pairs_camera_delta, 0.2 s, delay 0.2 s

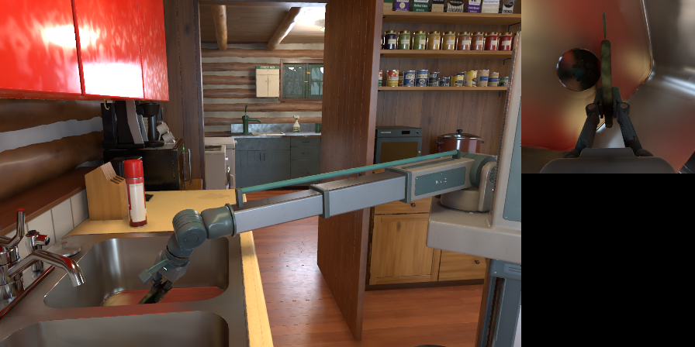R -272 314 870, -45 81 38, -79 -56 25, 11. Base. Camera 1300, 0 -98 -20

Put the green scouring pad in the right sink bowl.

position x=+0 y=+20 z=+4 rotation rx=+0.0 ry=-0.3 rz=-0.2 grip=-11 | base forward=+0 left=+0 turn_left=+0.0
